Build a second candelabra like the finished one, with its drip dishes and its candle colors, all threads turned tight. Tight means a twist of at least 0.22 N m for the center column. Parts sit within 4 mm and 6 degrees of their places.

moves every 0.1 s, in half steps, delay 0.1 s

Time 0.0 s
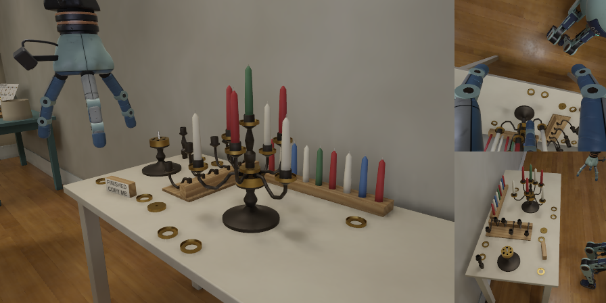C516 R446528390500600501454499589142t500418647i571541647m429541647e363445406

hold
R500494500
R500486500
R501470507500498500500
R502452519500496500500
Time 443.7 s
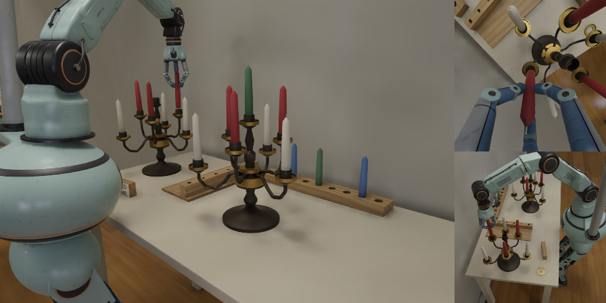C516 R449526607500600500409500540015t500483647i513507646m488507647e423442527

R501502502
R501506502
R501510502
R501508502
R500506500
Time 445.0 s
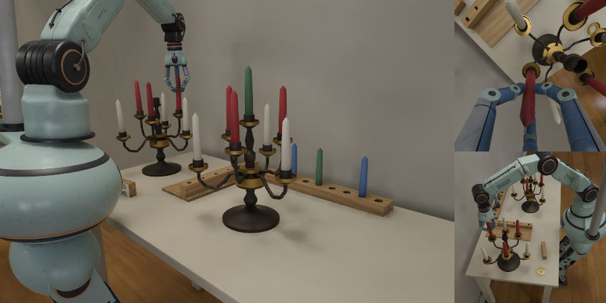C516 R449531608500600500409500540015t500483647i513507646m488507647e424445529

R502508503
R502506503t500510495i493494496m508493495
R504506502
R504504502
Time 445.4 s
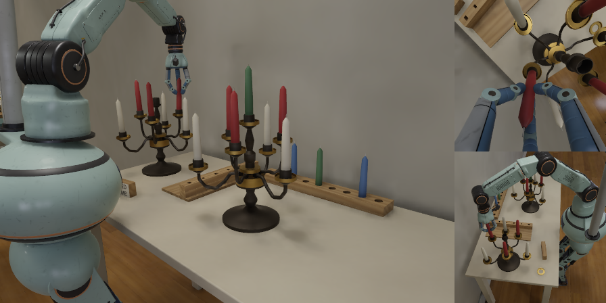C516 R450533609500600500409500540015t500483647i513507646m488507647e425446530

R501504502
R500500500
hold
hold
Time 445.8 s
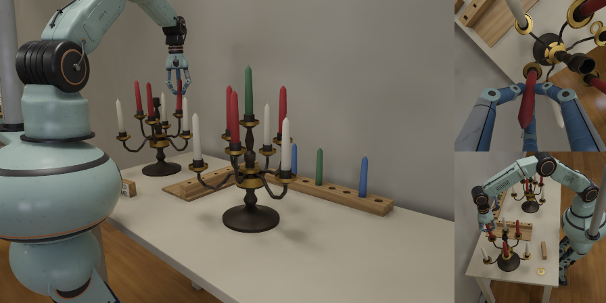C516 R450533609500600500409500541015t500483647i513507646m487507647e425446530

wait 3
R501500502
R500502500
R499504498
R497506500
R498506501i494494497m509493495
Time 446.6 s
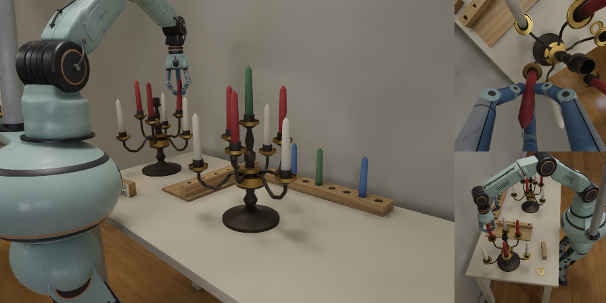C516 R450534609500600500409500541015t500483647i513507646m487507647e425446530

R500500500t500511495i493493496m511492494
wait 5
Rt500506497i496496498m506496497
Rt500501500i499500500m501500500
Rt500498500i502501500m498501500
Rt500496500i504502500m496502500
Rt500491499i508504500m490506499
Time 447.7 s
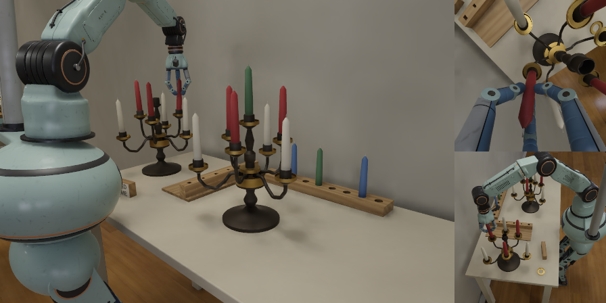C516 R450534609500600500409500541018t500481647i514508646m486508647e425446529

Rt500489499i511506500m489507499
Rt500493500i508505501m492505500
hold
R500496500
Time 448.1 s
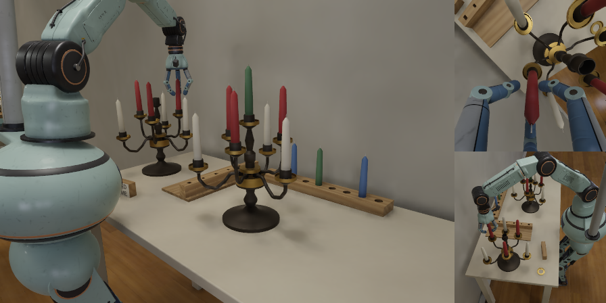C516 R450534609500600500409500541039t500471646i523513646m477514646e425446529

R500488500t500501500
R500476500
R500460500
R501444502
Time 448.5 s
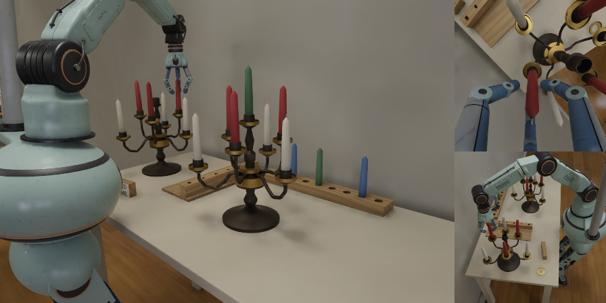C516 R450530609500600500409500540040t500472646i524514647m476514647e424444528

R500432500
R504432499498498501500
R513448497498494504500
R525478496498488507500
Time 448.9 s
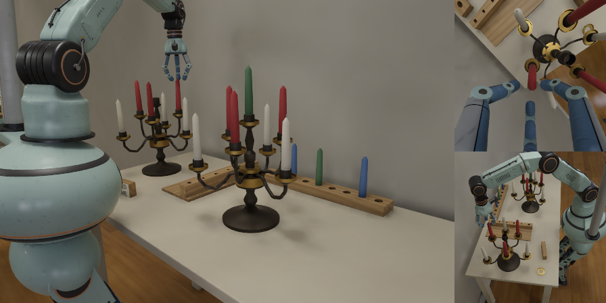C516 R450516608500600500408500539040t500472646i524514647m476514647e424442527

R536514494497482510500
R542552492497476512500
R539588492498472514500
R531606493500470516500
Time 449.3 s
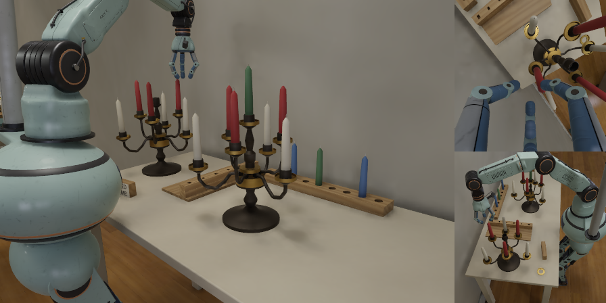C516 R458522607492600498403493525040t500472646i524514647m476514647e431449529

R517610496500472516500
R506602498500476513500
R502592499500482510500
R500572500502490506500
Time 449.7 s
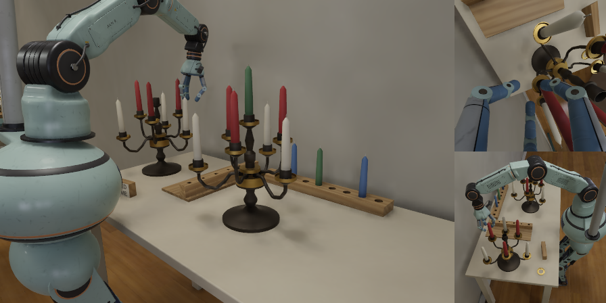C516 R461545606482598495402482506040t500472646i524514647m476514647e437460535

R500554500
R500536500
R500522500500500500500
R500512500
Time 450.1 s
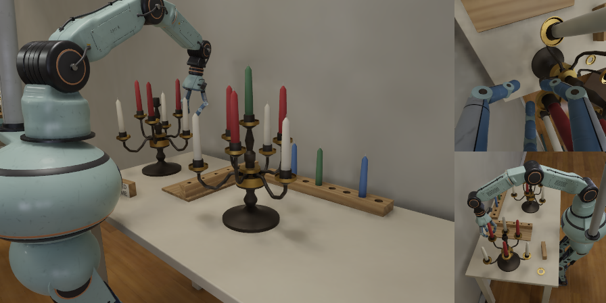C516 R461555606480598495402480503040t500472646i524514647m476514647e438464536

hold
hold
hold
R499500498
R495500497
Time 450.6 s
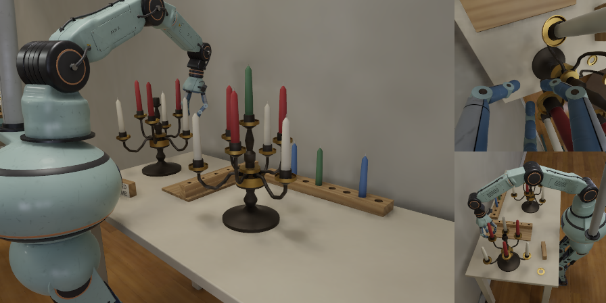C516 R461556606480598495402480503040t500472646i524514647m476514647e438464536

R492500496
R492500496
R493500498
R493500498
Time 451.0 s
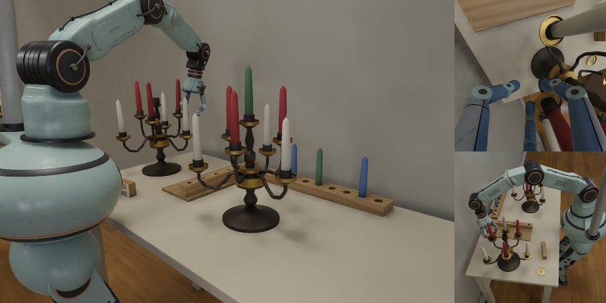C516 R459557605480598495402480503040t500472646i524514647m476514647e437463536

hold
R496500498
R495500497
R500500500
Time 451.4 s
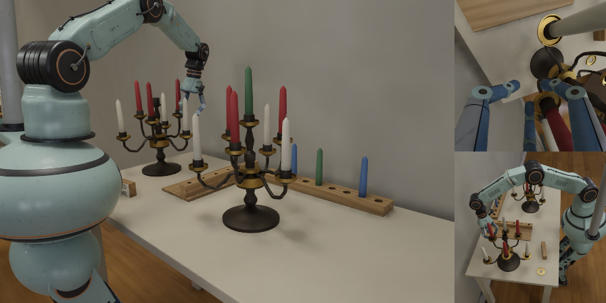C516 R459556605480598495402480503040t500472646i524514647m475513647e437462535

Rm501502500
Rm501503500
hold
hold
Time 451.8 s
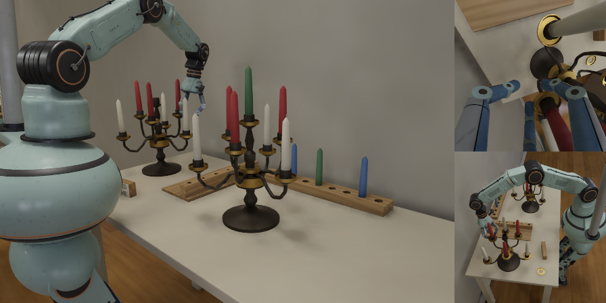C516 R459557605480598495402480503040t500472646i524514647m475514647e437462536

Rm501502499
R500500500
R501500502
R504500502
R505500503
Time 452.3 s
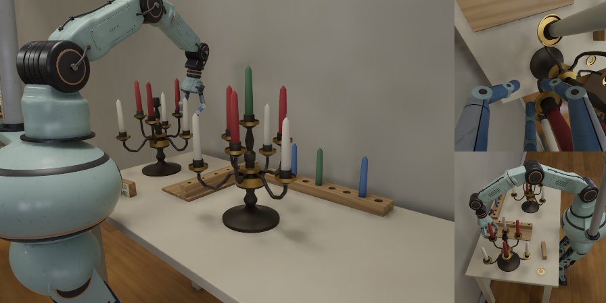C516 R459557605480598495402480503040t500472646i524514647m476514646e437463536

R505500503
R507500502m500500501
R508498504m500499501
R508496504
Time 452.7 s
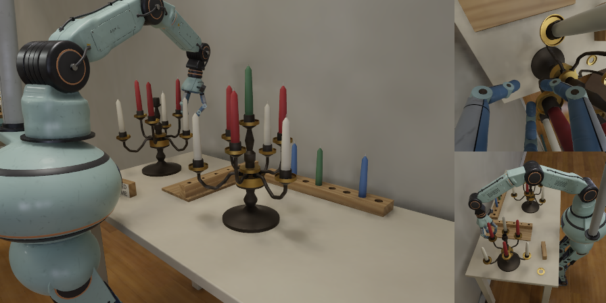C516 R460557606480598495402480503041t500472646i524514647m476516646e438464536

R508494504m500499500
R505496503
hold
hold
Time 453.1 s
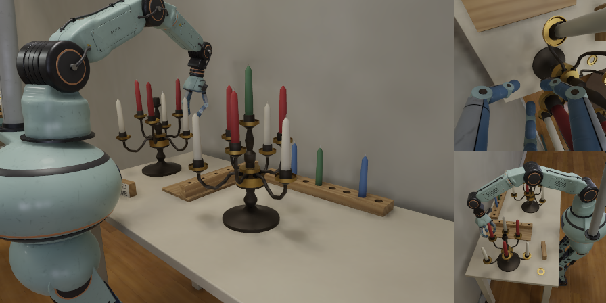C516 R462556607480598495402480503040t500472646i524514647m476514647e438465536

hold
R500492500t500499500i501501500m499500500
R500480500
R500458500502496499500
R500438500502492499500
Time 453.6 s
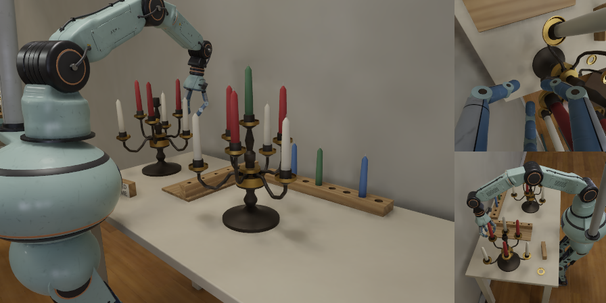C516 R462553607480598495402480502042t500471646i525515647m475514647e438463535

R500416500503488498500
R500398500503482495500
R497384500505478493500
R492384499505474493500
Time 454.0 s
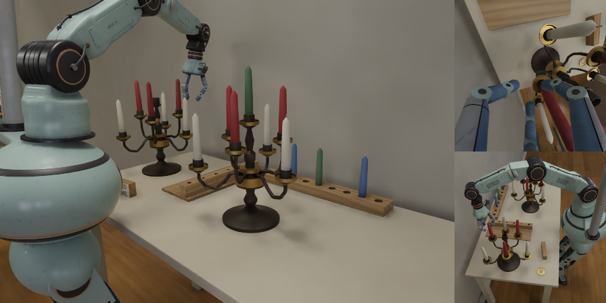C516 R462533607484599496402484491042t500471646i525515647m475514647e435454531

R474400493504472492500
R455420485505472491500
R430450477505472493500
R411476472504472492500
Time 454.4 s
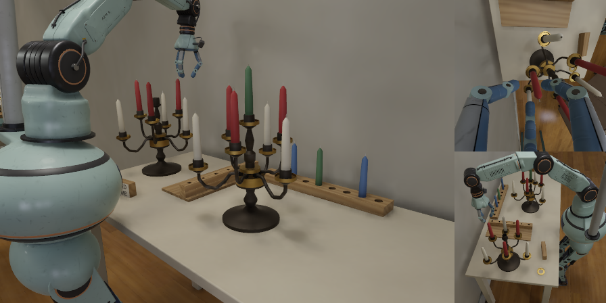C516 R455513604491600498405491470042t500471646i525515647m475514647e427441524

R403508468504472492500
R404534469504472492500
R420554474502476493500
R444566481501480494500
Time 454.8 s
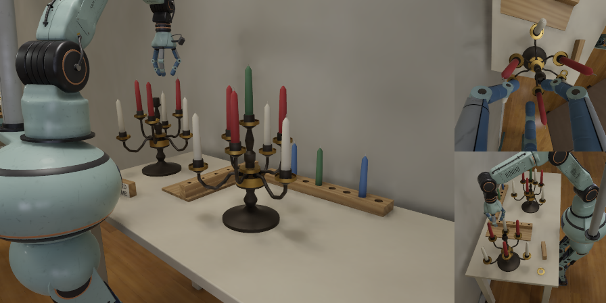C516 R434516598498600500413498451042t500471646i525515647m475514647e416430516

R464566487500486497500
R479556493502492499500
R490538497
R497522500500500500500
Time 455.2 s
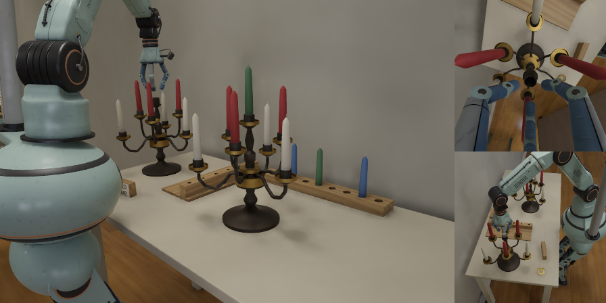C516 R428529596500600500418500443042t500471646i525515647m475514647e414431517

hold
hold
R500500500
hold
R500502500
